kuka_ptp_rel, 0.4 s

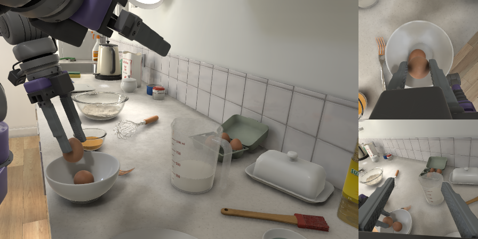R joints 18 6 92 75 96 102, 462 -89 348, 17 95 -27, 91 -25 -33, 80. L joints -31 -23 103 -16 69 24, 297 44 123, 33 3 -94, -16 -98 -9, 36. Torso joints 300. Camera 579 -457 359, -13 94 -31, 99 15 6

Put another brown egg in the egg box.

R: PTP_REL {A1 0.02, A2 -0.05, A3 -0.01, A4 0.00, A5 0.01, A6 -0.02}
L: PTP_REL {A1 13.48, A2 1.19, A3 -2.71, A4 5.40, A5 -3.73, A6 -12.96}
L: GRIP(34.0)
